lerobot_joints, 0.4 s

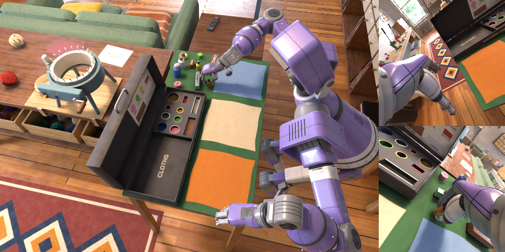R joints 126 67 -96 127 -128 71 -109, 515 -226 34, 0 -1 -100, 100 -6 0, 15, tips 15 32 125, 24 60 125, 6 63 125, -10 40 62. L joints -16 67 97 117 93 -98 5, 325 482 208, 0 0 -100, -100 0 0, 96, tips 15 12 123, 21 -106 124, 4 -106 125, -13 -107 122. Torso joints 268. Base. Camera 401 717 1096, 13 -53 -84, -98 -18 -4
{"right_j1.pos": 126.2, "right_j2.pos": 66.9, "right_j3.pos": -95.6, "right_j4.pos": 127.2, "right_j5.pos": -128.3, "right_j6.pos": 71.2, "right_j7.pos": -108.9, "right_grip.pos": 16, "right_thumb_x.pos": 15.1, "right_thumb_y.pos": 31.5, "right_thumb_z.pos": 124.6, "right_index_x.pos": 24.0, "right_index_y.pos": 59.8, "right_index_z.pos": 125.3, "right_middle_x.pos": 6.5, "right_middle_y.pos": 63.2, "right_middle_z.pos": 125.4, "right_ring_x.pos": -9.7, "right_ring_y.pos": 40.3, "right_ring_z.pos": 61.9, "left_j1.pos": -15.7, "left_j2.pos": 66.8, "left_j3.pos": 97.2, "left_j4.pos": 117.5, "left_j5.pos": 93.4, "left_j6.pos": -97.5, "left_j7.pos": 4.5, "left_grip.pos": 100, "left_thumb_x.pos": 15.0, "left_thumb_y.pos": 12.0, "left_thumb_z.pos": 123.1, "left_index_x.pos": 21.1, "left_index_y.pos": -105.7, "left_index_z.pos": 124.2, "left_middle_x.pos": 4.0, "left_middle_y.pos": -106.2, "left_middle_z.pos": 125.3, "left_ring_x.pos": -12.6, "left_ring_y.pos": -106.9, "left_ring_z.pos": 121.5, "t1.pos": 267.6, "forward.pos": 0.0, "left.pos": 0.0, "turn_left.pos": 0.0}

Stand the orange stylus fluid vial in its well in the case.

{"right_j1.pos": 126.8, "right_j2.pos": 67.0, "right_j3.pos": -95.2, "right_j4.pos": 127.3, "right_j5.pos": -127.5, "right_j6.pos": 71.7, "right_j7.pos": -109.2, "right_grip.pos": 0, "right_thumb_x.pos": 15.2, "right_thumb_y.pos": 39.3, "right_thumb_z.pos": 122.4, "right_index_x.pos": 23.5, "right_index_y.pos": 56.2, "right_index_z.pos": 124.3, "right_middle_x.pos": 6.5, "right_middle_y.pos": 59.2, "right_middle_z.pos": 123.4, "right_ring_x.pos": -9.7, "right_ring_y.pos": 41.3, "right_ring_z.pos": 57.4, "left_j1.pos": -15.7, "left_j2.pos": 66.8, "left_j3.pos": 97.2, "left_j4.pos": 117.5, "left_j5.pos": 93.4, "left_j6.pos": -97.5, "left_j7.pos": 4.5, "left_grip.pos": 100, "left_thumb_x.pos": 15.0, "left_thumb_y.pos": 12.0, "left_thumb_z.pos": 123.1, "left_index_x.pos": 21.1, "left_index_y.pos": -105.7, "left_index_z.pos": 124.2, "left_middle_x.pos": 4.0, "left_middle_y.pos": -106.2, "left_middle_z.pos": 125.3, "left_ring_x.pos": -12.6, "left_ring_y.pos": -106.9, "left_ring_z.pos": 121.5, "t1.pos": 267.6, "forward.pos": 0.0, "left.pos": -0.1, "turn_left.pos": 0.0}
